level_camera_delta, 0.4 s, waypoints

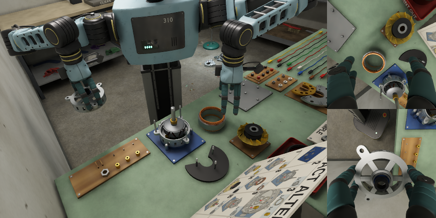R -295 411 574, 0 100 0, 59 0 -81, 101, tips 19 -58 132, 19 59 132, -19 59 132, -19 -59 132. L 181 457 569, 1 100 -1, -15 -1 -99, 112, tips 19 66 131, 19 -66 131, -19 -66 131, -19 66 131. Base. Camera 611, -6 65 76, 100 9 0

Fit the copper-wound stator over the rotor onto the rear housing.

R500499500500500500486t499529502i502452499m502453499r502545499 L458513539501511501500t500501500i500500501m500500500r500500500 B500500500
